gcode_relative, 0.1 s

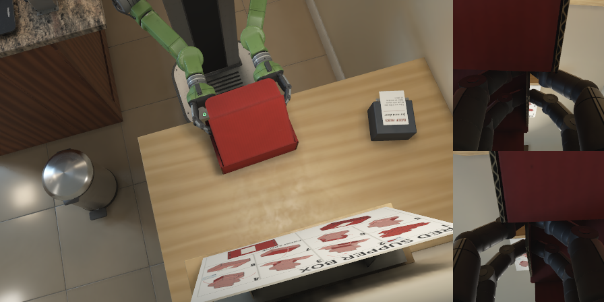R 511 -119 120, 100 -2 -2, 2 100 3, 0, tips 18 -7 145, 18 6 146, -18 7 147, -18 -6 147. L 511 108 120, 100 2 -2, -2 100 -2, 0, tips 19 5 146, 18 -7 146, -18 -6 145, -18 6 146. Base. Camera 948 -125 1253, -30 2 -95, 31 95 -8

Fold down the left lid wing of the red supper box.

T1 G91 G1 X0.0 Y0.0 Z0.0 A0.0 B0.0 C0.0 S0.2
T1 M100 (thumb) 0.0 -1.0 -0.2
T1 M100 (index) 0.0 1.2 -0.7
T1 M100 (middle) 0.0 1.0 -0.7
